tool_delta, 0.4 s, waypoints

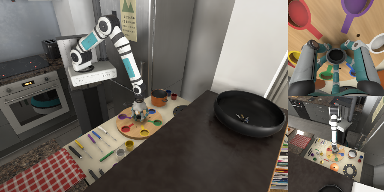R -31 762 871, -1 100 1, 76 0 65, 51, tips 0 -33 145, 32 -11 145, 20 28 145, -19 27 145, -31 -10 145. Base. Camera 809, 0 55 83, 100 0 0

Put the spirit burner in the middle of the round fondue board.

R500500500500500500507t500495499i504498500m503503500r498504500l496498500 B500500500
